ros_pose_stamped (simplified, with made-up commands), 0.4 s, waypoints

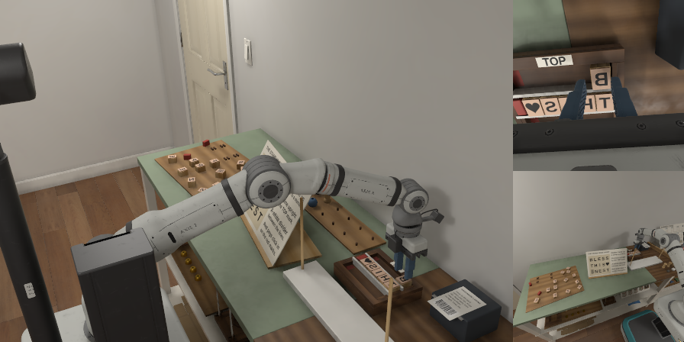R -95 -713 81, -1 0 -100, -100 2 1, 31. Base. Camera -973 69 978, 81 -35 -46, -42 -91 -5
pose: {position: {x: -0.0949, y: -0.7131, z: 0.0811}, orientation: {x: 0.699, y: -0.715, z: -0.002, w: 0.002}}
gripper: {position: 0.0309}
base: {forward: 0.0000, left: 0.0000, turn_left: 0.000}

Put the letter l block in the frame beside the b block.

pose: {position: {x: 0.0395, y: -0.6784, z: 0.1694}, orientation: {x: 0.729, y: -0.684, z: -0.002, w: 0.004}}
base: {forward: -0.0001, left: 0.0000, turn_left: 0.000}
